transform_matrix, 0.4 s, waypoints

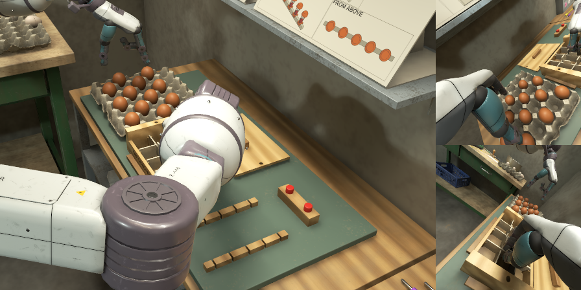R 730 -94 72, 2 3 -100, 5 100 3, 0, tips 21 48 153, 29 68 154, 5 67 154. L 781 292 174, 0 0 -100, -89 46 0, 70, tips 21 5 153, 21 -116 157, 9 -54 93. Base. Camera 258 -919 801, 47 66 -58, 83 -56 2
right matrix: -0.998 0.053 0.022 0.730 0.054 0.998 0.032 -0.094 -0.020 0.033 -0.999 0.072; gripper: 0.000; thumb: 0.021 0.048 0.153; index: 0.029 0.068 0.154; middle: 0.005 0.067 0.154
left matrix: -0.458 -0.889 0.001 0.781 -0.889 0.458 -0.001 0.292 0.001 -0.001 -1.000 0.174; gripper: 0.070; thumb: 0.021 0.005 0.153; index: 0.021 -0.116 0.157; middle: 0.009 -0.054 0.093
base: 0.000 0.000 0.000

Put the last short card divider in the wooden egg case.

right matrix: -0.998 0.054 0.022 0.730 0.054 0.998 0.032 -0.094 -0.020 0.033 -0.999 0.072; gripper: 0.004; thumb: 0.021 0.045 0.153; index: 0.029 0.071 0.154; middle: 0.005 0.071 0.155
left gripper: 0.049; thumb: 0.022 -0.013 0.153; index: 0.021 -0.107 0.155; middle: 0.008 -0.054 0.093
base: 0.000 0.000 0.001
